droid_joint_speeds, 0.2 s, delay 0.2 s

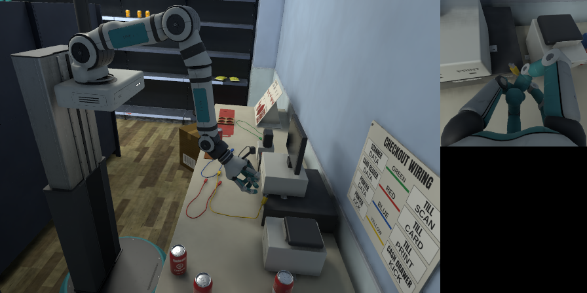R joints 8 66 105 5 -42 138, 692 -103 156, 76 -17 -63, -60 -55 -58, 26, tips 0 20 117, 19 -10 106, 12 16 147, 14 -19 83, -19 -6 147. Torso joints 981. Base. Camera 604 -949 760, -6 88 -46, 99 10 5

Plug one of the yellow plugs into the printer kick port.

[-0.16, 0.26, -0.13, 0.43, -0.48, -0.18, 0.83, 0.000, 0.000, 0.000, 0.000, 0.000, 0.000, 0.000, 0.000, 0.000, 0.000, 0.000, 0.000, 0.000, 0.000, 0.000, 0.000, 0.000, 0.000, 0.00]
